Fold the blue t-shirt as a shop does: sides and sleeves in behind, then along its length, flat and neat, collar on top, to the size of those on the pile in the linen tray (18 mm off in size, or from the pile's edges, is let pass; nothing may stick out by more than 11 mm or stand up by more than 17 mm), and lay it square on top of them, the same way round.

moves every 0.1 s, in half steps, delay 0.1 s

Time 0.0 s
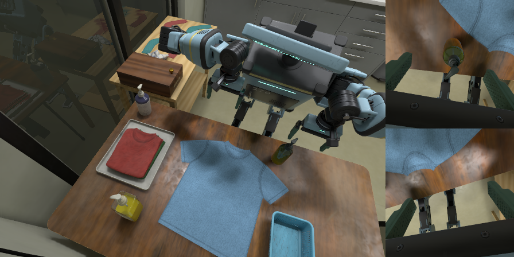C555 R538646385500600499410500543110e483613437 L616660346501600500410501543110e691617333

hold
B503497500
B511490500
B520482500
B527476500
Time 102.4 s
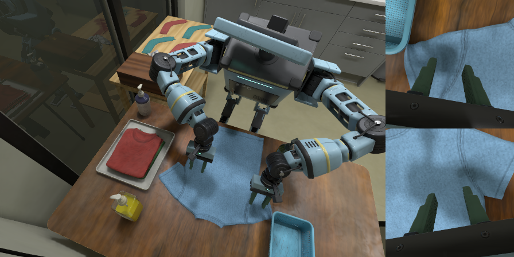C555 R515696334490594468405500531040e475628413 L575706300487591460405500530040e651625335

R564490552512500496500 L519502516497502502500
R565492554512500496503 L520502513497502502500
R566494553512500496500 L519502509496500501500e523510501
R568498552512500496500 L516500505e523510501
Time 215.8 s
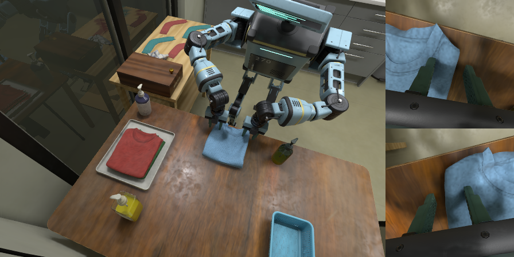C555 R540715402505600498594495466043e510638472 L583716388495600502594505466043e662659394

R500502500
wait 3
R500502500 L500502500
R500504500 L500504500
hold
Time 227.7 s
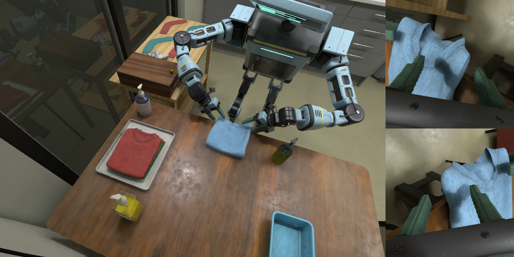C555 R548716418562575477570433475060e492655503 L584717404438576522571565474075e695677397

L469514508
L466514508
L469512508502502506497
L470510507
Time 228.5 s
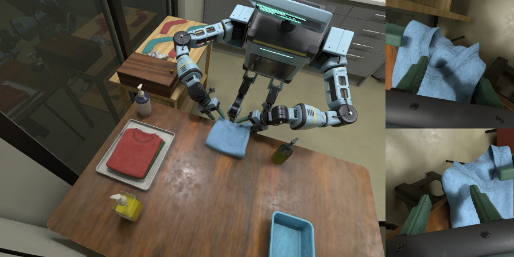C555 R548716418563575477570433475060e492655503 L577717407438575523571566475058e688678396

L504486495498500504487e509490496
L507492492e512490496
R500502500500500500508 L507500492500500503488
R503504498 L511508494
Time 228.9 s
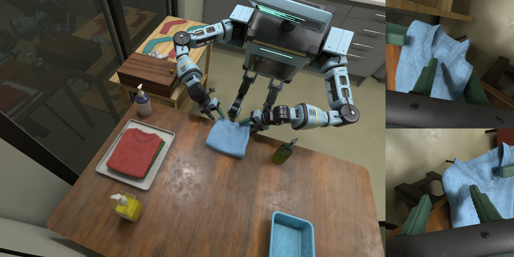C555 R548716418563575477570433475060e492655503 L578716406437575523570567475032e689677396

R508506497500500500512 L510506493498500501490
R510508497 L512510493
R510508497500500500506 L508508494500500500492
R512506496 L510510493499500498492
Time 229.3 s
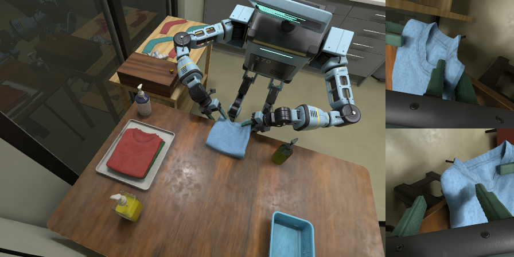C555 R549717417563575477570433475081e493656502 L580718405437574523570567475011e691678396

R512506496500500500504 L508508494499500498495
R512506496e503496490 L506508495499498498495
R514506495
hold
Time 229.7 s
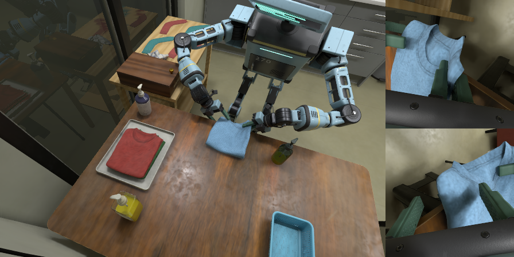C555 R552719416563575477570433475086e493656500 L581718405436574523569568475008e692678397

hold
hold
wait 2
R509502496500500500503 L505504496
R518502491
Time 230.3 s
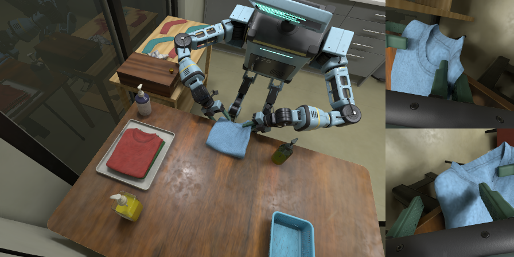C555 R552719416563575477570433475086e494656499 L581718405436573523569568475008e692678397

R521502492 L504502495
R518500491500500500497 L504500495
R518500491
R520498493500500500494 L502498496
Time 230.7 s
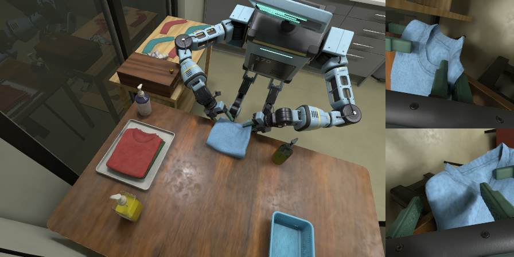C555 R556719414563575477570433475086e495656497 L581718405437574523569567475008e692678397

R515494496
R508492497500500500489
R502490499
R496488501500500500490
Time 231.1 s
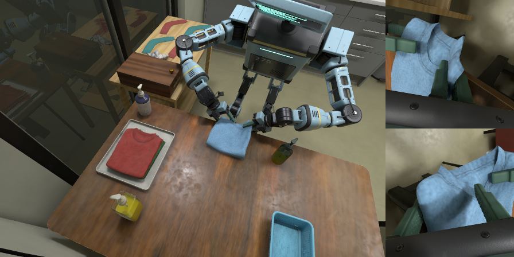C555 R560718413563575477570433475068e495656495 L581717404437574523570567475008e692677396

R493486500
R494486502500500500490e496488505
R492488503e496488505
R492488503e496492508
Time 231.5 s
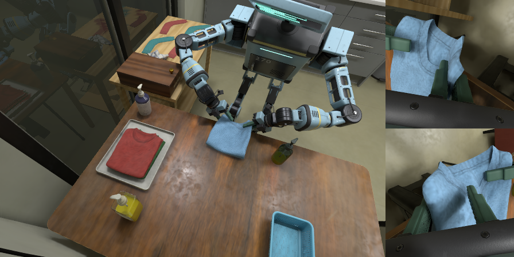C555 R559715414562575477570433475048e495654496 L581717405437574523570567475008e692677396

Re498496504
hold
hold
hold
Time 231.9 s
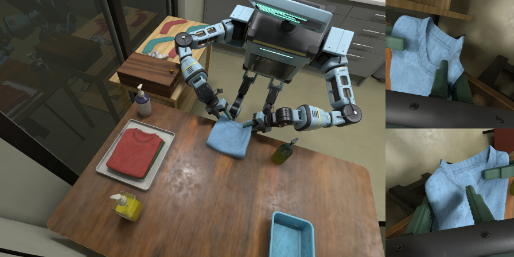C555 R558714414563575477570433475048e494653497 L581717405437574523570567475008e692677396

R496502501500500500489
R492504503500500500478
R491506504
R492506503500500500490
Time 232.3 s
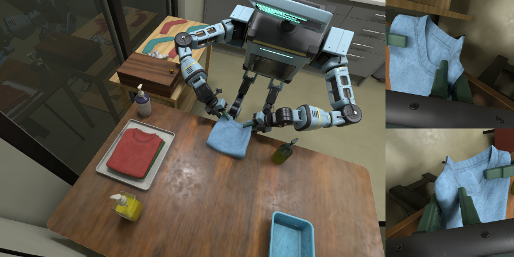C555 R557714415563575477570433475026e494654497 L581717405437574523570567475008e692677396

R491508502
R491508502500500500492
R491506502500500500492
R492506503500500500495
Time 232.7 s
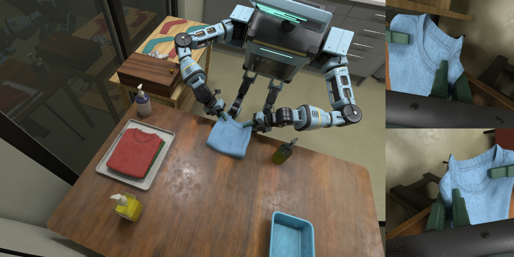C555 R555716415563574477570433475009e494655498 L581717405437574523570567475008e692678396

R494506502500500500495
L502502499
hold
hold
hold
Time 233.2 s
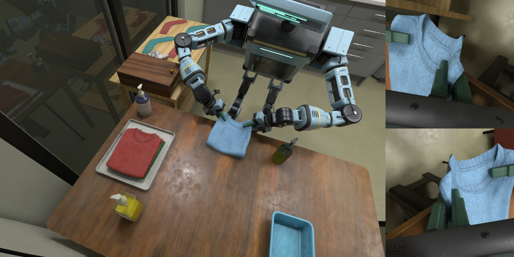C555 R555716415563574477570433476008e494655499 L581717405437574523570567475008e692678397

hold
R498494501 L499492498
R498484501502502503500 L499480498
R499474498 L498472497
R498470497502500503500 L498468494
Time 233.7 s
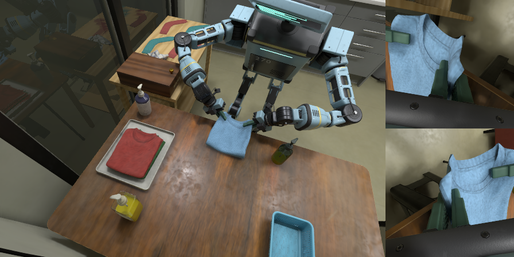C555 R554714415562575477570434475007e494654499 L581715405437574523570567475008e692677396

R497464492504500505500e501472492 L496464491
R496462488502500506500e504470485 L495462486499500498500
R494462485502500506500e503472488 L494460482
R491462482502500506500 L493460480
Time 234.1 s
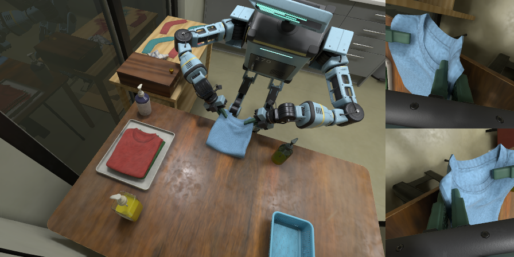C555 R554706413559577478573437474007e494649497 L580707402438575522570566474008e691673395

R489460478502500506500 L492460479499500498500
R489462478502500506500 L492460479
R491464482502500506500 L493462480500500497500
R492464483502500506500 L493464480
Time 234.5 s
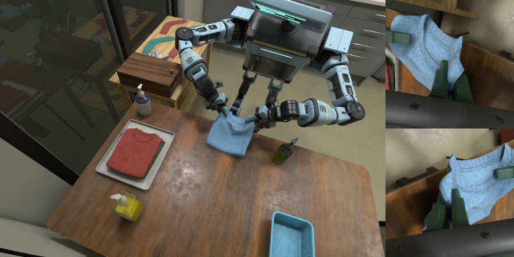C555 R552697409556580479576440473007e495644494 L578698398438575523571566474008e688669393

R492468483504500505500 L494466482499500498500
R492472486502500503500e509478486 L495470484e491474494
R493474488501500504500 L495474486
R494480489 L497480490499500498500
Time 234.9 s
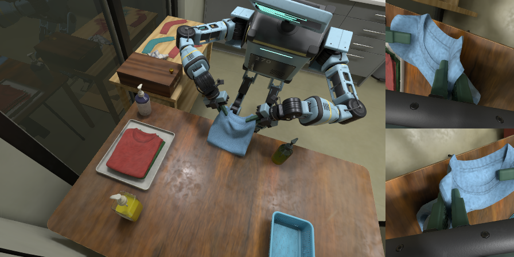C555 R550690405554582481577443472007e497640490 L576691394439576522571565474008e685664392

R495490494 L500490493
R499496498
L500500500
hold
hold
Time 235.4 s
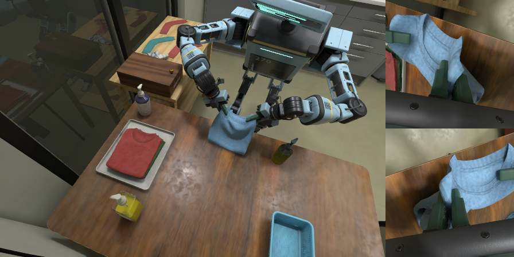C555 R550688404553583481578444472007e498639489 L576689393439576522572564474008e683662391

hold
R498498501
R498492501e498516501 L502492499e498506504
R500480500e500530500 L502478499e493506508
R497468500e503524500 L500466500e493496510
R497458500500500503500e507510500 L500458500e493484510
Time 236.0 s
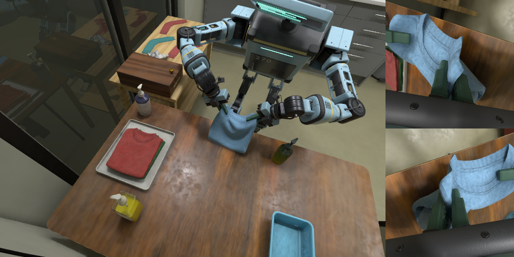C555 R550686404553583481578444472007e498642489 L576687393439576522572565473008e683663392

R500448500e509502498 L502448499497498500500e492476509
R500450500e509496498 L502450499e492474509
R497456500e509488498 L502456499e494472509
R498458501e509482498 L502458499500500500500e496468508
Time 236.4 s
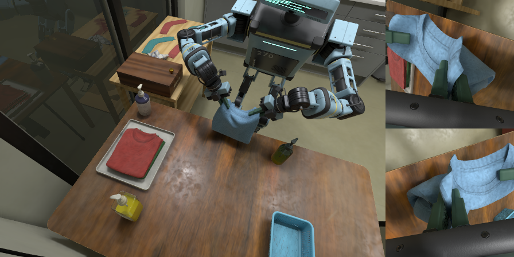C555 R550675404552583481578444472007e499643489 L576676393439577521572564473008e681658394

R500462500500500500500e508480501 L502462499e496468508
R499460498498500501500e510476500 L500460500e496466508
R498460501e510474500 L500460500e497464510
R498460501e511472502 L502460499e497462510
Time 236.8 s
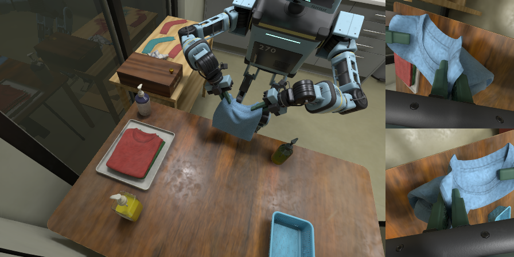C555 R550666404552583480578444473007e502638488 L576667393439576521571565473008e680651396

R500458500e513472500 L502458499e498462511
R500458500e513472500 L502458499e497462512
R498460501e514470502 L500458500e497460512
R498462501e516470501 L500462500e498460514
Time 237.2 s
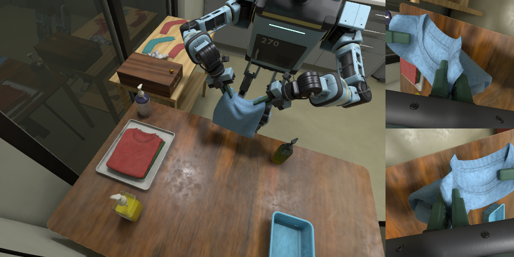C555 R550656404552583480578444473007e504632488 L576657393439576521571565473008e679643399

R498460501e518470501 L502462499e498460517
R500462500e521472502 L502462499e497462520
R500466500e524474502 L502466499e494464522
R498480501e527476503 L502480499e496468525
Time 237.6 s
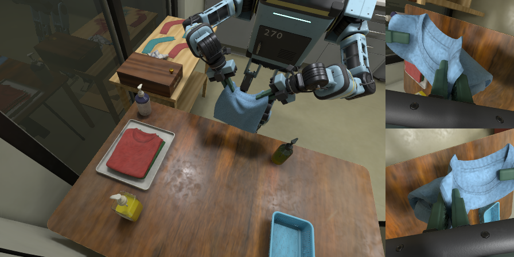C555 R550647404553583480578444473007e508625488 L576648393439576521571565473008e678634402

R498494501503500500500e527488503 L500494500502500499500e495480524
R498506501e517504500 L500506500e495498514
Le498508504
R499500498
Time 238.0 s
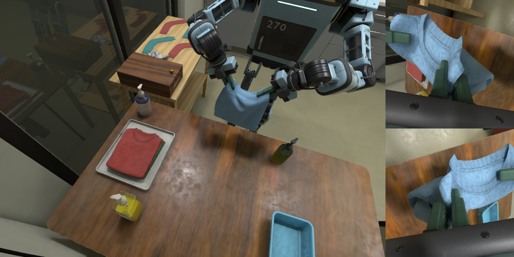C555 R550646404553583481578444472007e514623489 L576647393439576522572565474008e676630407

hold
hold
L502494499
hold
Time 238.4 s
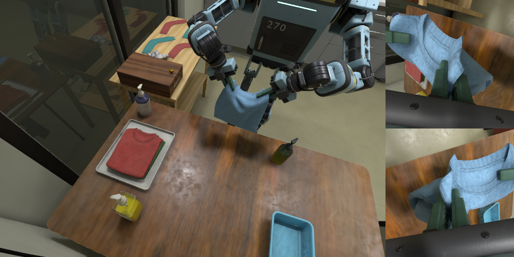C555 R550647404553583481578444472007e514624489 L576647393439576522572564474008e676631407

hold
hold
hold
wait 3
B505498500
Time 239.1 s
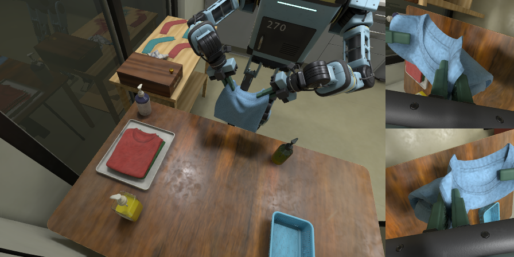C555 R550647404553583481578444472007e514624489 L576647393439576522572564474008e676631407

B513495500
B522491500
B531487500
B540483500
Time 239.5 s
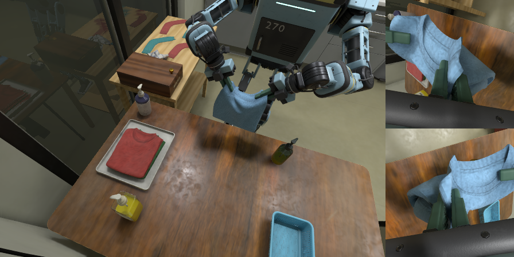C555 R546646401553583481578444472007e510624485 L572647390439576522572565474008e672631403

B546481500
B552479500
B556477500
B560475500
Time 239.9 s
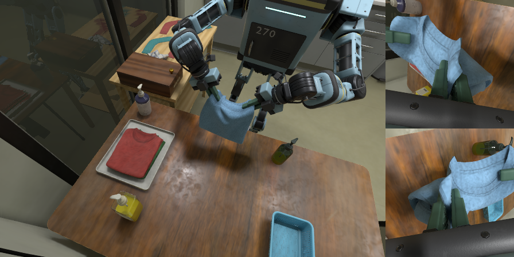C555 R530646386553583481578444472007e494624471 L556647375439576522572565474008e656630389

B562475500
B562475501
B560475501
B558476500
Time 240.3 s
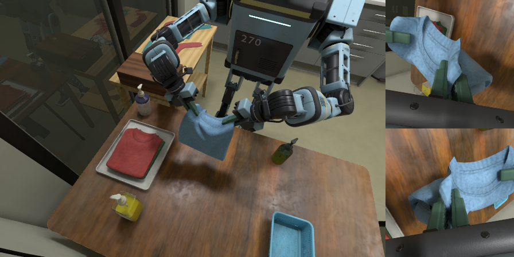C555 R508647366553583481578444472007e472624451 L534647355439576522572564474008e635630369

R500494503 B554478500
B549480500
B544482500
B536485500
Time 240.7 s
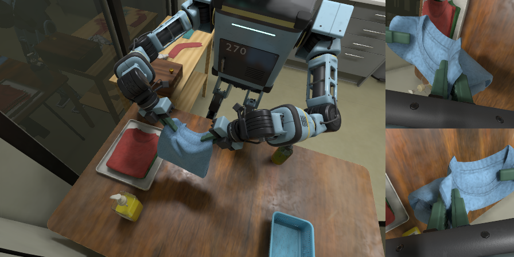C555 R488646348553583481578444472007e452624433 L514647337439576522572564474008e615630352

B527489500
B519492500
B510496500
hold
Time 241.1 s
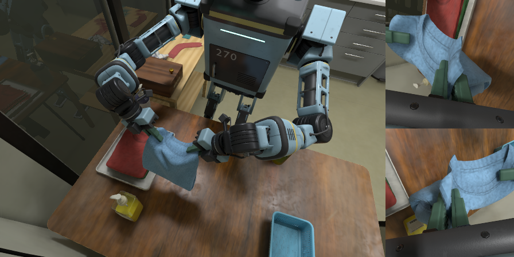C555 R478646339553583481578444472007e442623424 L503647328440576522572564474008e605630342

hold
hold
hold
hold
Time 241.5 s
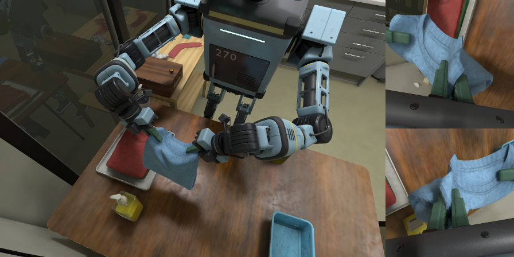C555 R478646339553583481578444473007e441623423 L504647328439576522572565474008e604630342

hold
hold
hold
R500500500500500500500 L500500500
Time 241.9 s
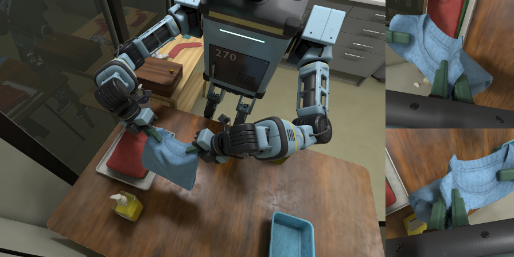C555 R478646339553583481578444472007e441623423 L503647328439576522572565474008e604630342

hold
hold
hold
hold
